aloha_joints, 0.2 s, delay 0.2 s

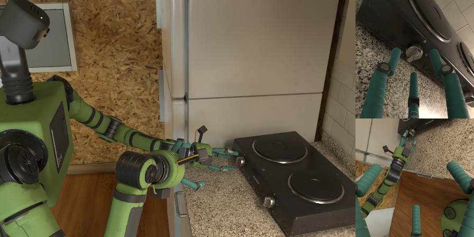R joints 28 31 -6 139 -112 87 26, 439 -85 232, 50 71 -49, 63 -69 -35, 102. L joints 29 37 -49 104 -20 -58 -36, 633 216 57, 95 12 -29, 32 -27 91, 52. Torso joints 748. Camera 352 -833 730, 8 90 -43, 100 -10 -1
[0.511, 0.650, -0.854, 1.809, -0.352, -1.007, -0.621, 0.51, 0.491, 0.539, -0.111, 2.431, -1.960, 1.526, 0.447, 1.00, 0.748]

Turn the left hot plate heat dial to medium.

[0.559, 0.601, -0.857, 1.664, -0.363, -0.916, -0.612, 0.51, 0.491, 0.538, -0.111, 2.430, -1.960, 1.525, 0.446, 1.00, 0.748]
